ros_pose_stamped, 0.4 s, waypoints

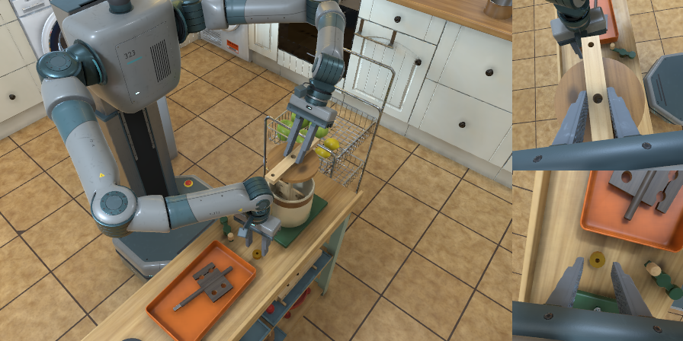R 655 -112 57, 0 0 -100, -99 -12 0, 46. L 630 83 283, 0 -48 -88, -100 1 0, 32. Base. Camera 1048 -582 1090, -43 51 -75, 77 64 0
right_pose: {position: {x: 0.6550, y: -0.1117, z: 0.0575}, orientation: {x: 0.748, y: -0.664, z: -0.001, w: 0.001}}
right_gripper: {position: 0.0458}
left_pose: {position: {x: 0.6297, y: 0.0834, z: 0.2832}, orientation: {x: 0.681, y: -0.689, z: 0.177, w: 0.176}}
left_gripper: {position: 0.0318}
base: {forward: 0.0000, left: 0.0000, turn_left: 0.000}

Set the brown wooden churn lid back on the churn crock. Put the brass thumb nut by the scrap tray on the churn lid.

right_pose: {position: {x: 0.6552, y: -0.1119, z: 0.0575}, orientation: {x: 0.747, y: -0.664, z: -0.001, w: 0.001}}
left_pose: {position: {x: 0.6298, y: 0.0834, z: 0.2419}, orientation: {x: 0.681, y: -0.689, z: 0.177, w: 0.176}}
left_gripper: {position: 0.0000}
base: {forward: 0.0001, left: -0.0001, turn_left: 0.000}
